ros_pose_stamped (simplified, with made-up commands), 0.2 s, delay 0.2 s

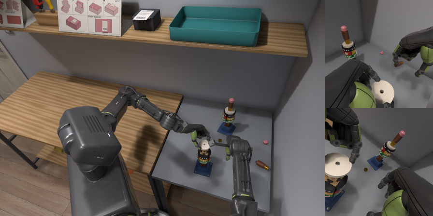R 563 36 988, -5 3 -100, 60 80 0, 35, tips 15 12 125, 15 81 125, 6 43 74, -10 40 66, -22 39 59. L 482 118 1001, 19 -57 -80, -95 -31 0, 32, tips 15 -14 125, 15 -76 125, 6 -44 67, -10 -41 60, -21 -40 54. Base. Camera 160 -393 1889, 18 67 -72, 92 -37 -11
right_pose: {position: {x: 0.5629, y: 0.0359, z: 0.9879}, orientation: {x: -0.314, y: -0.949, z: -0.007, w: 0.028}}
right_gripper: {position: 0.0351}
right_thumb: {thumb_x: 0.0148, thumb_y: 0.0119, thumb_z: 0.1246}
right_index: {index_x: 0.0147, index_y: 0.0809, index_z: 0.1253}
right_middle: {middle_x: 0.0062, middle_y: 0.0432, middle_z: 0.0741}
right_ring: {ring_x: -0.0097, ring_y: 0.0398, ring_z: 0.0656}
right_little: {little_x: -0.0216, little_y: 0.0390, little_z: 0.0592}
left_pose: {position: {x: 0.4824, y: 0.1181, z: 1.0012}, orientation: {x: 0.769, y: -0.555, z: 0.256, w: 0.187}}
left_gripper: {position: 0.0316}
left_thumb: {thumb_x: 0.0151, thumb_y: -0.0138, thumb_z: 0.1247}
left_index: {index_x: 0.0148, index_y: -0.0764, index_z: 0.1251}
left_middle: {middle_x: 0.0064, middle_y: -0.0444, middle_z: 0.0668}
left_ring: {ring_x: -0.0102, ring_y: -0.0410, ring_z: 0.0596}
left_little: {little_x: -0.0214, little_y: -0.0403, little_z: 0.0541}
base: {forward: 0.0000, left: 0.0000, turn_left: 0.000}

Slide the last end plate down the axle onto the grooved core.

right_pose: {position: {x: 0.5629, y: 0.0362, z: 0.9879}, orientation: {x: -0.314, y: -0.949, z: -0.007, w: 0.028}}
right_gripper: {position: 0.0353}
right_thumb: {thumb_x: 0.0149, thumb_y: 0.0119, thumb_z: 0.1246}
right_index: {index_x: 0.0147, index_y: 0.0811, index_z: 0.1253}
right_middle: {middle_x: 0.0062, middle_y: 0.0432, middle_z: 0.0742}
right_ring: {ring_x: -0.0097, ring_y: 0.0399, ring_z: 0.0657}
right_little: {little_x: -0.0214, little_y: 0.0390, little_z: 0.0588}
left_pose: {position: {x: 0.4812, y: 0.1169, z: 1.0003}, orientation: {x: 0.770, y: -0.554, z: 0.256, w: 0.188}}
left_gripper: {position: 0.0164}
left_thumb: {thumb_x: 0.0165, thumb_y: -0.0202, thumb_z: 0.1240}
left_index: {index_x: 0.0159, index_y: -0.0706, index_z: 0.1243}
left_middle: {middle_x: 0.0064, middle_y: -0.0444, middle_z: 0.0667}
left_ring: {ring_x: -0.0105, ring_y: -0.0413, ring_z: 0.0595}
left_little: {little_x: -0.0211, little_y: -0.0403, little_z: 0.0536}
base: {forward: 0.0000, left: 0.0001, turn_left: 0.000}
